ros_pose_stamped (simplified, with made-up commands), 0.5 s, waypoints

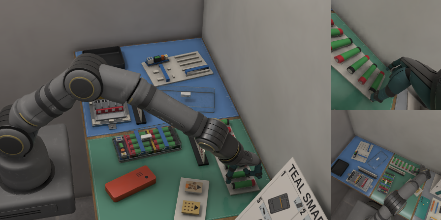R 617 -154 40, -1 0 -100, 100 0 -1, 49, tips 13 -3 104, 13 81 105, 5 37 62. Base. Camera 223 -973 1043, 16 74 -66, 98 -21 1
pose: {position: {x: 0.6167, y: -0.1539, z: 0.0404}, orientation: {x: -0.706, y: -0.708, z: 0.002, w: 0.002}}
gripper: {position: 0.0492}
thumb: {thumb_x: 0.0130, thumb_y: -0.0028, thumb_z: 0.1045}
index: {index_x: 0.0126, index_y: 0.0812, index_z: 0.1053}
middle: {middle_x: 0.0054, middle_y: 0.0366, middle_z: 0.0623}
base: {forward: 0.0000, left: 0.0000, turn_left: 0.000}

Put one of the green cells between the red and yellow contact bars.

pose: {position: {x: 0.6164, y: -0.1532, z: 0.0259}, orientation: {x: -0.706, y: -0.708, z: 0.002, w: 0.002}}
gripper: {position: 0.0380}
thumb: {thumb_x: 0.0131, thumb_y: 0.0058, thumb_z: 0.1046}
index: {index_x: 0.0126, index_y: 0.0725, index_z: 0.1054}
middle: {middle_x: 0.0054, middle_y: 0.0366, middle_z: 0.0613}
base: {forward: -0.0001, left: 0.0000, turn_left: 0.000}
